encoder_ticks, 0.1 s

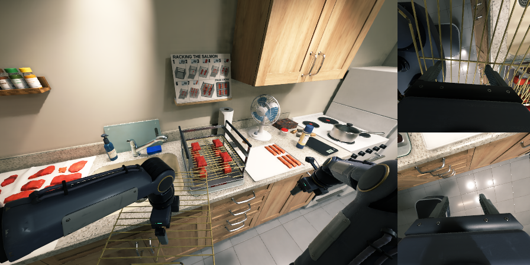R joints 34 15 -17 92 5 49 -55, 376 -553 310, 26 0 -97, 0 -100 0, 75. L joints -32 9 12 115 -17 72 135, 293 59 403, 0 1 -100, 99 -11 0, 104. Torso joints 581. Base. Head -8 32. Camera 61 -14 887, 84 -12 -53, -14 -99 0
2437,2222,1852,3093,2102,2602,1421,75,1686,2152,2180,3351,1850,2864,3580,104,581,0,0,2048,1958,2413

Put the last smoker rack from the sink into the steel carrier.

2438,2222,1852,3093,2103,2602,1420,75,1628,2199,2208,3327,1862,2860,3704,94,581,0,0,2048,1958,2413
